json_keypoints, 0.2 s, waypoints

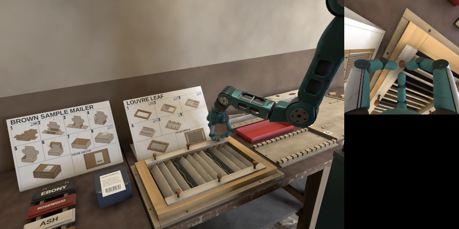R 397 232 862, 0 0 -100, -98 -21 0, 23, tips 0 -20 136, 17 10 136, -17 10 136. Base. Camera -435 578 1369, 91 -15 -38, -19 -98 -8
{"arm": {"points": [397.5, 231.8, 982.5, 418.3, 236.4, 862.4, 376.2, 227.4, 862.5], "thumb": [0.0, -20.1, 136.2], "index": [17.3, 10.0, 136.4], "middle": [-16.8, 9.7, 136.4]}, "base": [0.0, 0.0, 0.000]}

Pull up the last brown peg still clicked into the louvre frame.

{"arm": {"points": [397.8, 229.1, 967.4, 418.9, 233.3, 847.4, 376.8, 224.3, 847.4], "thumb": [0.0, -20.0, 136.2], "index": [17.4, 10.3, 136.5], "middle": [-16.6, 9.9, 136.1]}}
